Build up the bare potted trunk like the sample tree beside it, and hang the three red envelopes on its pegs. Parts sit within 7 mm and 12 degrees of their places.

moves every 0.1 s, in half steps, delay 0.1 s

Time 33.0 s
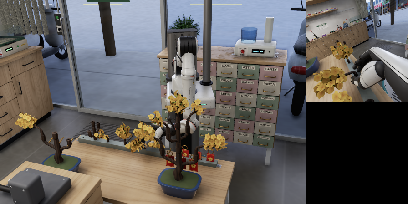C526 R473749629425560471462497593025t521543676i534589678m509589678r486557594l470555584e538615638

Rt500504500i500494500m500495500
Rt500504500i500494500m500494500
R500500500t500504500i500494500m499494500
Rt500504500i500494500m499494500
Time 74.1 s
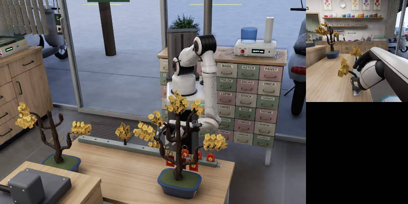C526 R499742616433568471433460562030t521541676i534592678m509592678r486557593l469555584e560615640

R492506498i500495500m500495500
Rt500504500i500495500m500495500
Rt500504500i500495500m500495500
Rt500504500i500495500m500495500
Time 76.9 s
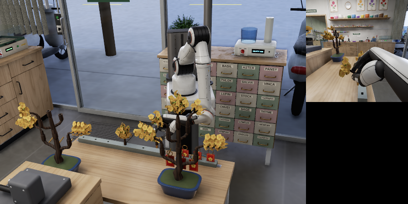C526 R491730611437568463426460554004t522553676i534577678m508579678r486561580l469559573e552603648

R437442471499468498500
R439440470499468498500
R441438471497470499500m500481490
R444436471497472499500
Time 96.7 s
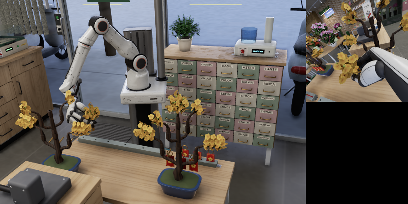C526 R402708627577554466457503410005t522551677i533574677m508580678r486561579l469559572e418596713

R416438487497512499500t502541482i497488495m500477488
R415440490499512498500t501534486i499490496m502480490l500500499
R412440492500514500500t500531488i499492497m498481491
R414442495500514500500t499529489i499494498m493482491
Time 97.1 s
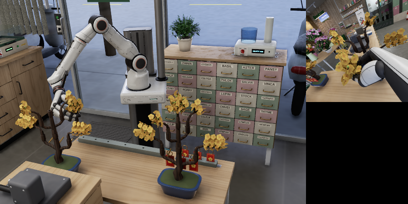C526 R383694623574553459450503414006t522551676i534575677m513581678r486561579l468559572e417595716

R418438490500516500500t501533487i498492497m495480490l501500500
R423434483502516499500t501532487i498493497
R444426467502516499500m499481491
R466418450500516500500t503536485i498492497m500480490
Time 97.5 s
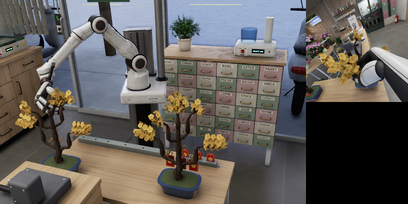C526 R366683621570553452441504419006t520551676i533575677m508580678r486561579l469559571e416595718

R488414436500514500500t504539483i498490496m499478489
R499416432502514499500t504541482i498489496m497477488
R506428427499512498500i498489495
R512436429497510499500
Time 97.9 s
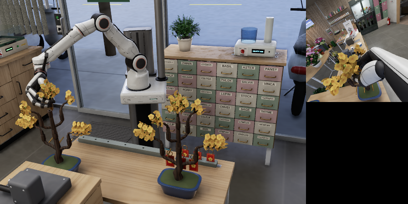C526 R361663605565553445433506426005t520551676i533575677m503580677r486561579l469559571e421593716

R513456442500508500500
R511470458500508500500
R506486480
R504494495t501540482i497487495m507477488
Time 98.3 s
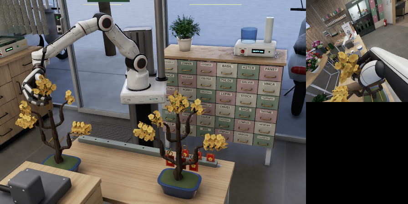C526 R362655594562553442429507430005t521551676i533576677m500579677r486561579l469559571e424592713

hold
hold
hold
hold
R504498502t500540482m507476487
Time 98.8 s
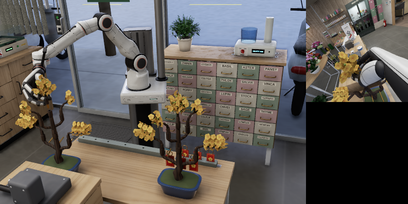C526 R362655593562552441428507430005t521551676i533576677m500579677r486561579l469559571e425592713

R505498504
hold
hold
Rt499539482
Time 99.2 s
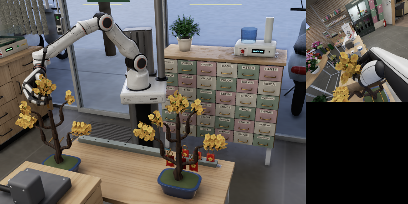C526 R363655593562552441428507430005t521552676i533576677m504581678r486561579l469559571e425592713

hold
hold
hold
hold
hold
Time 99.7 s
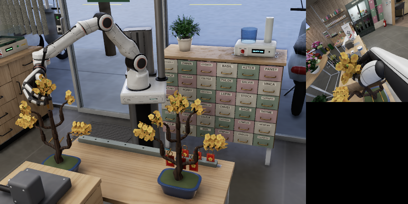C526 R363655593562552441428507430005t520552676i533576677m504581678r486561579l469559571e425592713

R504496502501506502500t497533486i498491496m504478488
R505496504504512502500t495527489i499494498m504481490
R509496506505514504500t495523491i499496499m502484492
R509498506508514505500t498519493i500498499m498487494
R508498505507514503500t500517494i500498499m498487494
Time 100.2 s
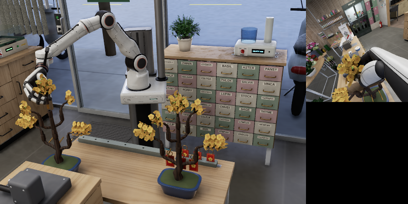C526 R363655594557554438424507436005t518552676i533575677m510582679r486561579l469559571e429589715

R507496503505512504500t501515495
R506498501502508503500t501514496i499498500m499488495
R504496502t501514496
Rt502509498i500499500m500491496
